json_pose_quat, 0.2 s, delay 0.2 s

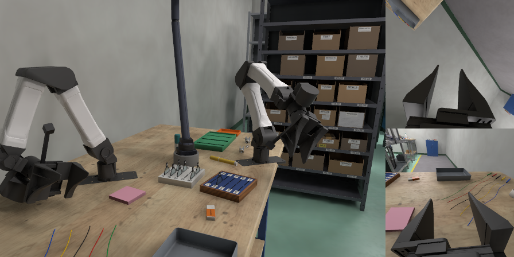R 294 -382 116, 79 60 -14, 62 -74 27, 75. L 356 236 122, 81 -36 -45, 14 88 -45, 45. Camera 1004 -296 388, -93 30 -23, 30 95 1
{"right": {"position": [0.294, -0.382, 0.116], "rotation": [0.123, -0.673, -0.339, -0.645], "gripper": 0.075}, "left": {"position": [0.356, 0.236, 0.122], "rotation": [0.465, -0.048, 0.851, -0.239], "gripper": 0.045}}

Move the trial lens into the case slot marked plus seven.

{"left": {"position": [0.321, 0.143, 0.127], "rotation": [0.359, 0.135, 0.899, -0.211], "gripper": 0.027}}
